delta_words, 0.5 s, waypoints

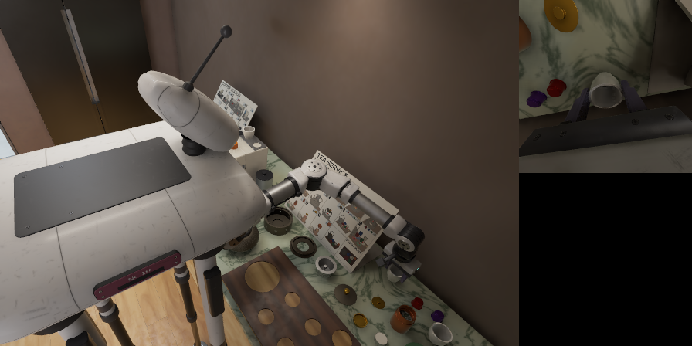R 527 908 601, 17 98 11, -54 0 84, 55. Base. Camera 964, 3 62 78, 100 -4 0

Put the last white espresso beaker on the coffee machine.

R left 24 up 169 away 19 ccw 7 close 8 B500500500
